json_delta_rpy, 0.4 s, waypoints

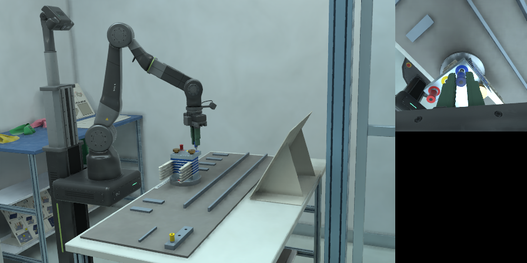R 455 111 167, 0 0 -100, 83 -56 0, 14. Base. Camera 1189 -1470 585, -41 89 -21, 91 41 -4

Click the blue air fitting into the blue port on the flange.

{"arm": {"position": {"x": 0.9, "y": -0.7, "z": -6.7}, "grip": 0.00}, "base": {"forward": 0.1, "left": -0.1, "turn_left": 0.0}}
